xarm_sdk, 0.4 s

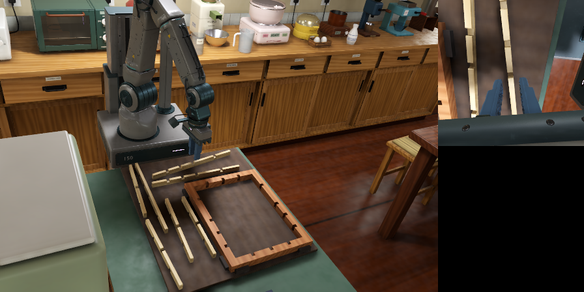R 354 119 865, 0 0 -100, -98 -18 0, 23. Base. Camera 1312 -317 1627, -72 40 -56, 41 91 12
arm.set_servo_cartesian([354.1, 119.2, 864.6, 179.9, 0.1, -79.6])
arm.set_gripper_position(181)
base.move(0.0, 0.0, 0.0)

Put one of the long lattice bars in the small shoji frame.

arm.set_servo_cartesian([354.3, 119.9, 855.8, 180.4, -0.2, -79.7])
